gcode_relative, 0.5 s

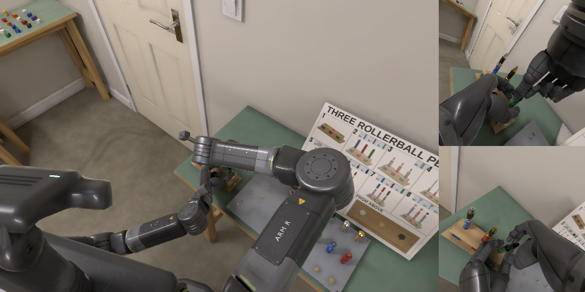R 514 -102 93, -1 -1 -100, 93 -36 0, 23, tips 13 28 124, 24 66 125, 6 65 125, -9 40 63, -21 39 57. L 511 -100 57, 73 -61 -31, -64 -76 0, 24, tips 15 -27 124, 24 -67 125, 7 -66 125, -10 -41 62, -21 -39 56. Base. Camera 17 -259 868, 57 21 -79, 29 -96 -5

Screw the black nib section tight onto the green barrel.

T1 G91 G1 X-0.1 Y-0.3 Z1.0 A0.1 B-0.5 C27.7 S21.8
T1 M100 (thumb) 1.6 0.5 0.0
T1 M100 (ring) -0.9 -0.1 1.8
T1 M100 (little) -0.3 -0.3 1.3
T2 G91 G1 X0.2 Y-0.5 Z-0.2 A0.0 B0.0 C0.0 S22.2
T2 M100 (index) 0.0 1.3 -0.1
T2 M100 (ring) 0.1 -0.3 3.0
T2 M100 (little) 0.1 0.6 2.2
